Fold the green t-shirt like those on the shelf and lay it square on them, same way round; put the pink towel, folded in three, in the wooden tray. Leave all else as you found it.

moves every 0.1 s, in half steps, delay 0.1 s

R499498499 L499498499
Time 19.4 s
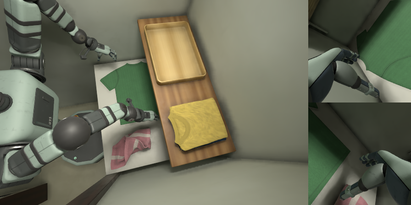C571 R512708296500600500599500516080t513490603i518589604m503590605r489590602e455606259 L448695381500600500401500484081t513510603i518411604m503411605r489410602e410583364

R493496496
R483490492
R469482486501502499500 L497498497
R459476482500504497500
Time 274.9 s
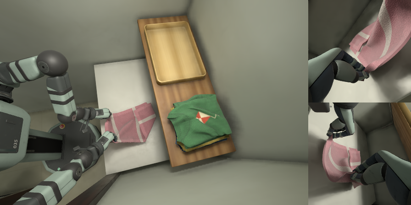C571 R466699264524597503545486588000t512530605i515542605m502540606r489538603e424601201 L454717297508600502405508471001t511472606i514458605m504458606r489462603e422617322

R505460494507522504500 L506442535501506499500e465464563
R508458494507524504500 L507440531501506499500
R508458494507524504500 L507440525500504497500
R508458494509524505500 L508438524500504497500
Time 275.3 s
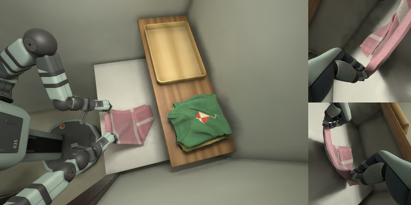C571 R468690263522597505562482577000t512530605i515542605m502540606r489538603e418594200 L456703305509600502404510475001t511472606i514458605m504458606r489462603e412606337

R507456493509524505500 L510436522501504496500
R507456493509522505500 L511436521
R507454493507522507500 L511438521501502499500
R509454492507522507500 L511438521501504499500
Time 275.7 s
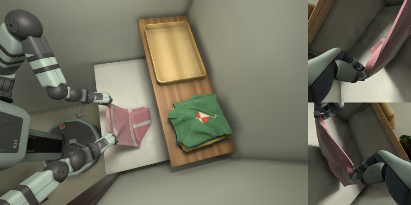C571 R470681262519598508573480565000t512530605i515542605m502540606r489538603e414590199 L458691309512599502403512477001t511472606i514458605m504457606r489462603e404600343

R509454492509522505500 L514436520501504496500e461490535
R509454492509522505500 L515436519
R509452490509522505500 L515438519501502499500
R509452490509522505500 L517438517503504497500
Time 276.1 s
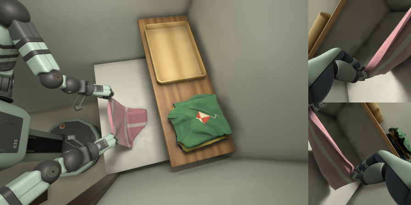C571 R472670261516598512585480549000t512530605i515542605m502539606r489538603e406585198 L462676314514599502403514479001t511472606i514458605m504457606r489462603e393596351

R509452487507524507500 L516438515
R510454485506524505500 L516438515501502499500
R510458485504520504500 L515444516501502499500
R509464487504516504500 L514454515
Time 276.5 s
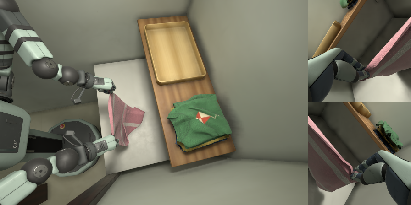C571 R474661260514598516592481535000t513530605i515542605m502539606r489538603e402583199 L466664316515599502403515482001t514472606i514458605m504458605r489462603e389594353

R506474487503512503500 L510466509501500499500
R504482487500510503500 L506476508
R502492489 L503486508
hold
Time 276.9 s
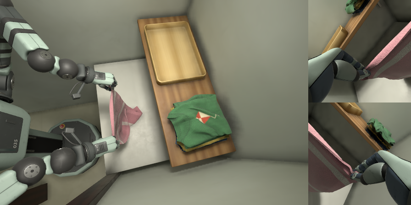C571 R475655259513597519595483525000t513530605i515542605m502539606r489538603e399581199 L469655317516599502403516484000t517471606i514458605m504460605r489462603e386592353

R501502490
L499502507503498500500
hold
L496502507
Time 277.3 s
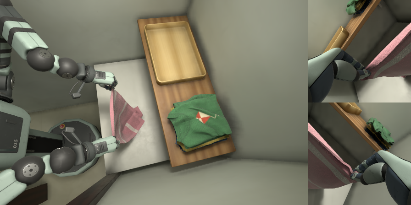C571 R475654260513597519595483525000t513530605i515542605m502539606r489538603e399581199 L469655317516599502403517484000t517471606i514458605m504460605r489462603e386592353

R501498490 L496500507
R501490490e507492493 L498490509e505494507
R501476490e509478492 L498476509e505480507
R499464489e505464497 L498464509e503466503
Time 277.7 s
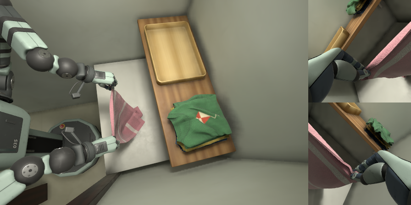C571 R476653259513597519595483525000t513530605i515542605m502539606r489538603e400581198 L469654317517599502403517484000t517471606i514458605m504460605r489462603e386592353

R499454489e499458499 L496454507e500460500
R499450489e499458499 L496450507e500458500
R501456490e501460499 L497456506e501460501
R501462490e504462498 L499462507e503462500
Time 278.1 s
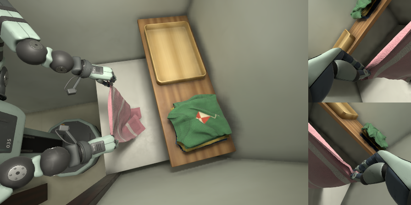C571 R475642259513597519595483525000t513530605i515542605m502539606r489538603e399570198 L469642317517599502403517484000t517471606i514458605m504460605r489462603e386581353

R501464490e504462498 L499464507e501462501
R501464490e503462500 L499462507e501462501
R499466489e503462500 L496464507e503464503
R498462490e503462500 L496462507e501462501
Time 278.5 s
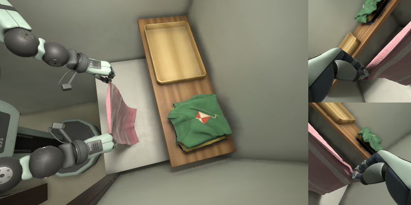C571 R476634259513597519595483525000t513530605i515542605m502539606r489538603e399563198 L469635317517599502403517484000t517471606i514458605m504460605r489462603e386574353

R498462490e504462498 L496462507e501462501
R499464489e504462498 L497464506e503462503
R501464490e506462500 L497464506e503462503
R501464490e503460500 L499462507e503462503
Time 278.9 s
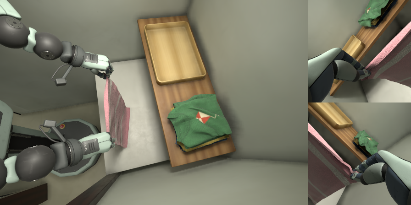C571 R475626259513597519595483525000t513530605i515542605m502539606r489538603e399555198 L469626317517599502403517484000t517471606i514458605m504460605r489462603e386565353

R499470489e506462500 L498468509e504464504
R499480489e508468500 L496480507e507470504
Re508484500 L497492506e506486503
Le504498501
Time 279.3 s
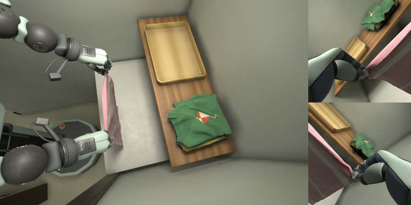C571 R475618259513597519595483525000t513530605i515542605m502539606r489538603e400546198 L469619317517599502403517484000t517471606i514458605m504460605r489462603e387557353

R501502490
hold
L496500507
hold
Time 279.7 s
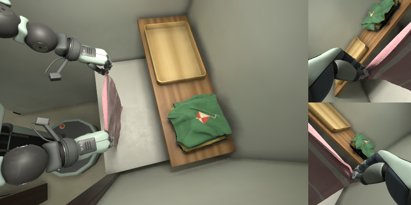C571 R476618259513597519595483525000t513530605i515542605m502539606r489538603e400546198 L469619317516599502403517484000t517471606i514458605m504460605r489462603e387557353

hold
hold
hold
hold
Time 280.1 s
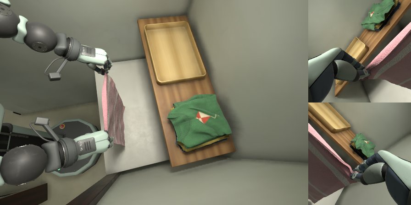C571 R476618259513597519595483525000t513530605i515542605m502539606r489538603e400546198 L469619317517599502403517484000t517471606i514458605m504460605r489462603e387557353

hold
hold
hold
hold
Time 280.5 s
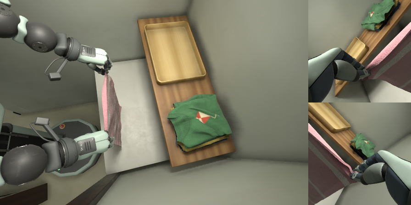C571 R476618259513597519595483525000t513530605i515542605m502539606r489538603e400546198 L469619317517599502403517484000t517471606i514458605m504460605r489462603e387557353

hold
hold
hold
hold
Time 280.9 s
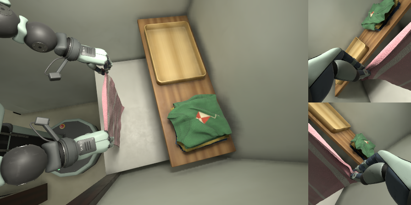C571 R476618259513597519595483525000t513530605i515542605m502539606r489538603e400546198 L469619317517599502403517484000t517471606i514458605m504460605r489462603e387557353

hold
hold
hold
hold
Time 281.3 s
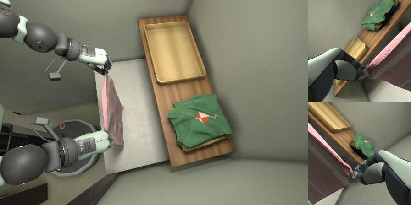C571 R476618259513597519595483525000t513530605i515542605m502539606r489538603e400546198 L469619317517599502403517484000t517471606i514458605m504460605r489462603e387557353

hold
hold
hold
hold
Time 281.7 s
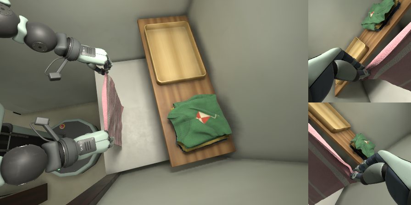C571 R476618259513597519595483525000t513530605i515542605m502539606r489538603e400546198 L469619317517599502403517484000t517471606i514458605m504460605r489462603e387557353

hold
hold
hold
hold
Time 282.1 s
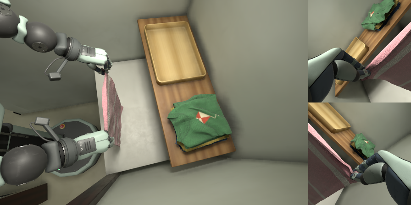C571 R476618259513597519595483525000t513530605i515542605m502539606r489538603e400546198 L469619317517599502403517484000t517471606i514458605m504460605r489462603e387557353

hold
hold
hold
hold
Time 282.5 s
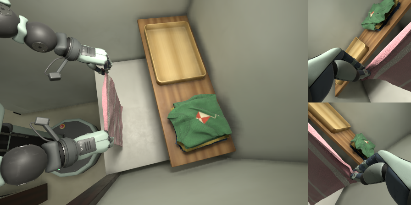C571 R476618259513597519595483525000t513530605i515542605m502539606r489538603e400546198 L469619317517599502403517484000t517471606i514458605m504460605r489462603e387557353

hold
hold
hold
hold
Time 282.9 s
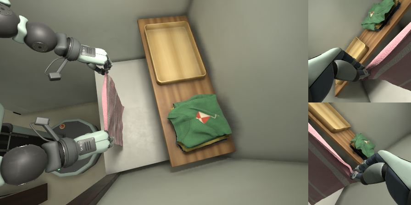C571 R476618259513597519595483525000t513530605i515542605m502539606r489538603e400546198 L469619317517599502403517484000t517471606i514458605m504460605r489462603e387557353

hold
hold
hold
hold
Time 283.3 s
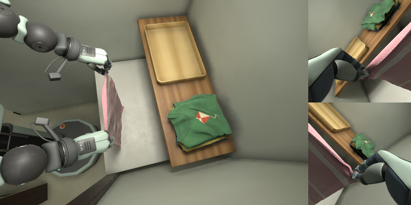C571 R476618259513597519595483525000t513530605i515542605m502539606r489538603e400546198 L469619317517599502403517484000t517471606i514458605m504460605r489462603e387557353

hold
hold
hold
hold
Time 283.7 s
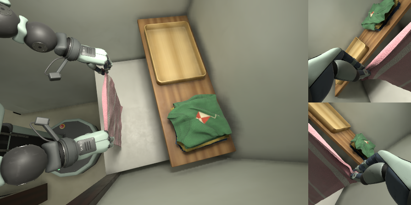C571 R476618259513597519595483525000t513530605i515542605m502539606r489538603e400546198 L469619317517599502403517484000t517471606i514458605m504460605r489462603e387557353

hold
hold
hold
hold
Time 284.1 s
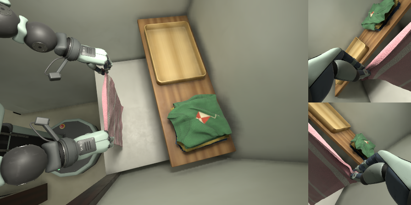C571 R476618259513597519595483525000t513530605i515542605m502539606r489538603e400546198 L469619317517599502403517484000t517471606i514458605m504460605r489462603e387557353

hold
hold
hold
R500502494 L497502503
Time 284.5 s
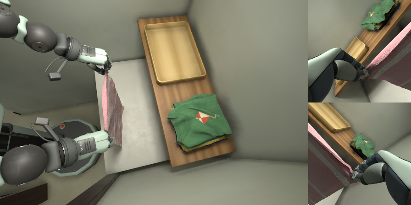C571 R476618259513597519595483525000t513530605i515542605m502539606r489538603e400546198 L469619317517599502403517484000t517471606i514458605m504460605r489462603e387557353

R499502499 L499502499
R499502501 L498502496
R499502501499500499500 L498500496
R497500500 L498500496
